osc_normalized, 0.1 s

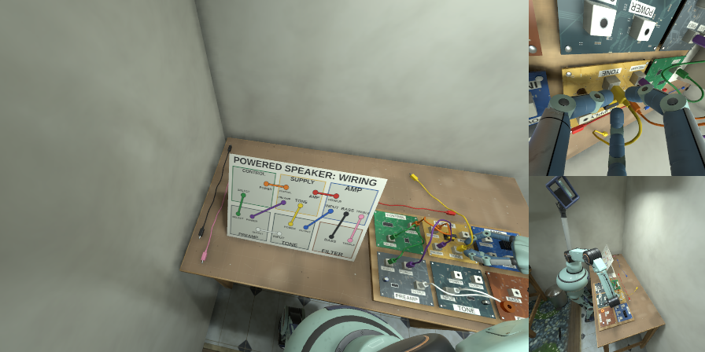R 330 -351 68, 20 62 -76, 23 73 65, 19, tips 0 -14 144, 17 10 146, -16 10 146. Base. Camera 37 224 754, 53 11 -84, 20 -98 0

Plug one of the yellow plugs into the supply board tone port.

[-0.013, -0.046, 0.087, -0.016, 0.004, 0.000, 0.61, 0.000, -0.007, 0.005, -0.012, -0.008, 0.004, 0.000, 0.000, 0.000, 0.000, 0.000, 0.000]
